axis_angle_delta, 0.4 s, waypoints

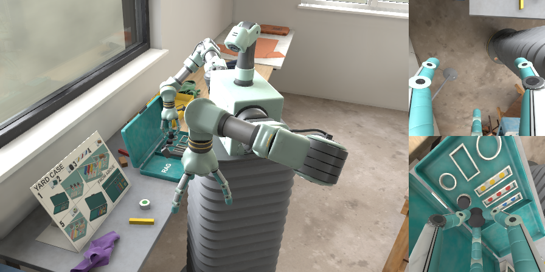R 178 -547 99, -4 8 -100, 12 99 8, 26, tips 0 -21 146, 18 10 146, -19 10 146. L 269 363 448, 0 0 -100, 0 -100 0, 142, tips 0 82 147, 71 -41 147, -71 -41 147. Base. Camera 470 1083 1079, -24 -82 -52, -97 26 4

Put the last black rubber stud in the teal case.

right position: -3.5 -8.6 -1.5; rotation: -0.39 -0.11 -0.92 0.6; gripper: 1.2; thumb: 0.0 0.8 -0.3; index: -1.2 -0.6 -0.6; middle: 1.3 -0.6 -0.6
left position: 0.0 0.0 0.0
base: 0.0 0.0 0.0
